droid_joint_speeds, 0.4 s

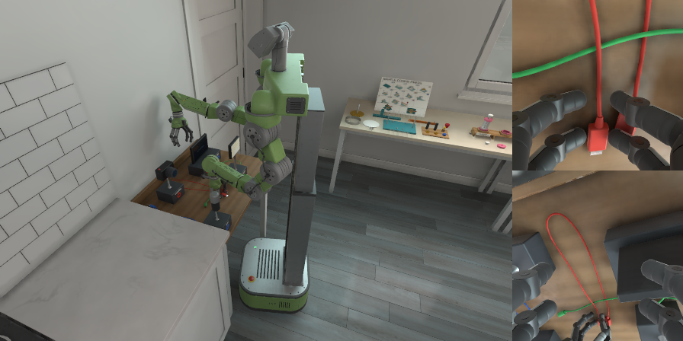R joints 11 21 67 15 137 142 -122, 584 -239 226, -9 23 -97, -51 -84 -15, 73, tips 18 -45 147, 18 45 146, -18 45 146, -18 -45 147. L joints -34 -26 47 74 157 111 -108, 337 -43 19, -7 -23 -97, -27 -93 24, 19, tips 19 17 147, 18 -17 146, -18 -17 147, -18 17 146. Torso joints 779. Base. Camera 12 1192 1111, 8 -80 -60, -100 -9 0

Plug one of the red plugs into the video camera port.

[0.00, 0.01, -0.01, 0.00, 0.00, 0.00, 0.00, 0.42, 0.000, 0.000, 0.000, 0.000, 0.000, 0.000, 0.000, 0.000, 0.000, 0.000, 0.000, 0.000, -0.37, 0.16, 0.04, -0.24, -0.61, 0.19, 0.24, 0.85, 0.000, 0.000, 0.000, 0.000, 0.000, 0.000, 0.000, 0.000, 0.000, 0.000, 0.002, -0.001, 0.000, 0.000, 0.000, 0.000]
